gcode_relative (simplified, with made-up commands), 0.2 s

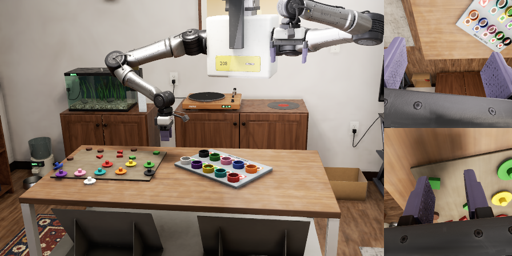R 283 -283 114, 1 0 -100, 98 20 1, 39. L 448 280 502, 0 0 -100, 0 -100 0, 94. Base. Camera 1875 496 705, -88 -36 -30, -37 93 -3

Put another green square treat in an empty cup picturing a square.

T1 G91 G1 X-14.3 Y-32.9 Z-10.9 A0.0 B0.1 C-7.7 S38.8
